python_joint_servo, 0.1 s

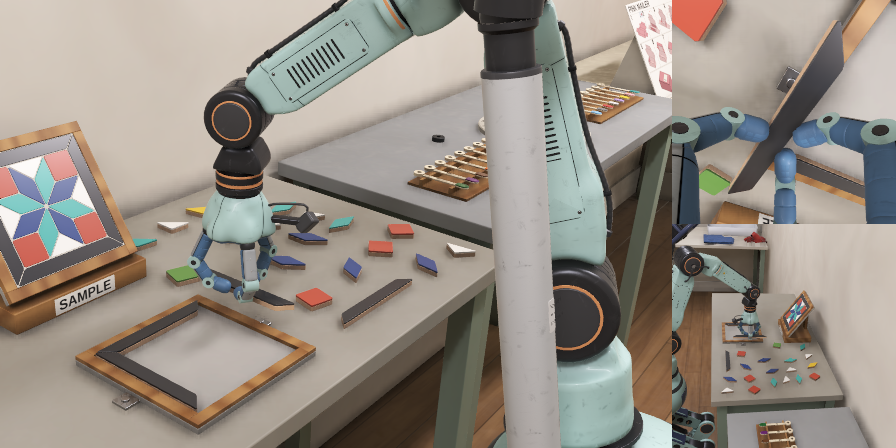R joints -23 1 115 -6 51 -63, 358 143 41, 1 0 -100, 2 100 0, 20, tips 0 -22 132, 13 9 131, -14 9 131. Torso joints 123. Base. Camera -327 895 597, 53 -75 -40, -80 -59 5
arm.servo_j([-0.393, 0.025, 2.015, -0.107, 0.897, -1.102])
arm.gripper.move(0.020)
arm.move_thumb(0.000, -0.022, 0.132)
arm.move_index(0.013, 0.009, 0.131)
arm.move_middle(-0.014, 0.009, 0.131)
torso.move(0.123)
base.move(0.000, 0.000, 0.000)

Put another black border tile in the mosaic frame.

arm.servo_j([-0.476, 0.017, 2.054, -0.117, 0.882, -1.020])
arm.gripper.move(0.006)
arm.move_thumb(0.000, -0.017, 0.130)
arm.move_index(0.011, 0.004, 0.129)
arm.move_middle(-0.013, 0.006, 0.130)
